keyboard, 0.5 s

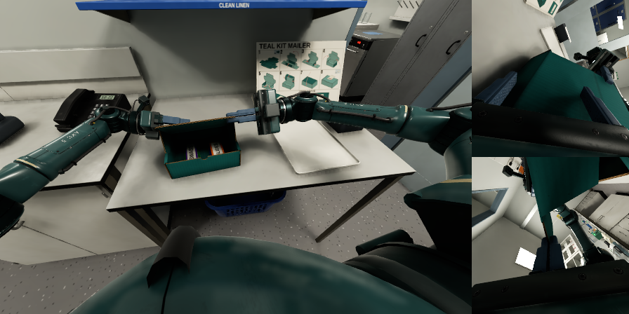R -12 221 353, -97 0 -24, 15 78 -60, 2. L -169 312 434, 94 27 18, 33 -75 -58, 110. Base. Head -17 46. Camera 415, 0 72 69, 100 0 0

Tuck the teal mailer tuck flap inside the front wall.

R> d2 f24 s11 i26 j6 x2 L> f1 s1 i2 e1 j1
